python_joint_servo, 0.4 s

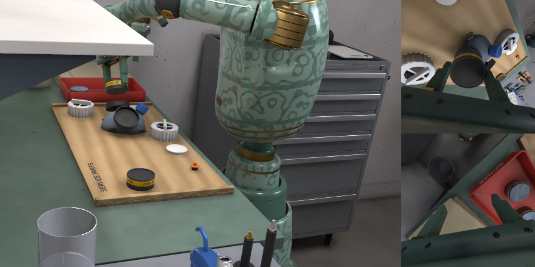R joints 116 74 -114 129 -121 98 -136, 374 -322 137, 0 0 -100, 35 94 0, 86. L joints 107 -22 -126 51 -111 124 -125, 479 -11 119, -9 56 -82, -54 66 51, 63. Torso joints 306. Base. Camera 631 1540 570, -25 -90 -35, -97 23 11
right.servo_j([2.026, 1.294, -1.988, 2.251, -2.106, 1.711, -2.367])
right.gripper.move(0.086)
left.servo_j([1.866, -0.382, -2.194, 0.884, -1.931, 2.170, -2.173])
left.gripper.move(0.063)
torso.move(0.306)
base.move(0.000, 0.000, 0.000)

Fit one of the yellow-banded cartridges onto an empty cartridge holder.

left.servo_j([1.852, -0.359, -2.179, 0.907, -1.955, 2.164, -2.160])
left.gripper.move(0.051)
